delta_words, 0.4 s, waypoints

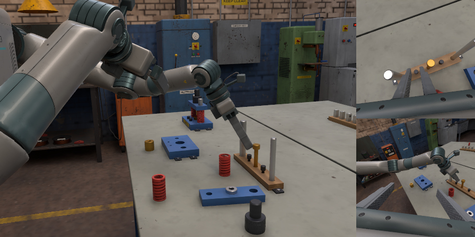R -96 77 747, 12 42 90, 87 39 -30, 128. L 210 319 941, 50 87 -1, -2 0 -100, 26. Base. Camera 398, -1 24 97, 100 3 0

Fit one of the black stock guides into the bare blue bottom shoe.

R right 0 tipaway 0 L right 9 down 34 B500500500
